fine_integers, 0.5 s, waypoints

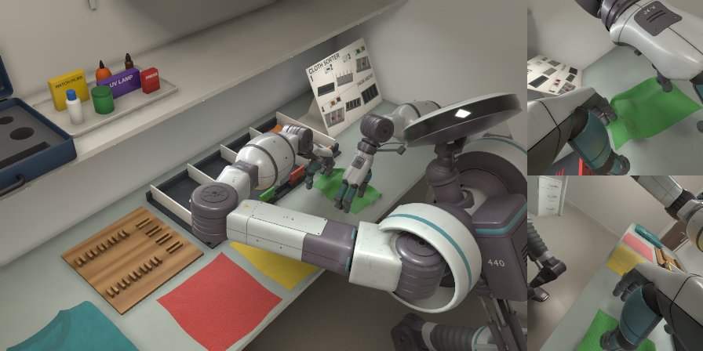R 465 -139 45, 0 1 -100, -4 100 1, 76, tips 22 10 153, 30 106 154, 6 105 154. L 620 -145 47, 0 -1 -100, -3 100 -1, 75, tips 21 -10 153, 30 -106 155, 6 -106 154. Base. Camera -143 965 1131, 53 -57 -63, -72 -69 2
46517,-13861,4522,599,-31397,-104,7555,2174,966,15333,3012,10576,15441,570,10546,15423,61954,-14495,4702,490,-31404,202,7502,2111,-1015,15323,2993,-10561,15463,570,-10553,15415,0,0,0

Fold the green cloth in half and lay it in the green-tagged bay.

46602,-13964,3706,598,-31403,-107,7512,2191,965,15321,3013,10582,15438,561,10581,15409,61949,-14508,3868,490,-31407,195,7550,2140,-1026,15305,2998,-10573,15462,574,-10520,15487,-12,-2,-2
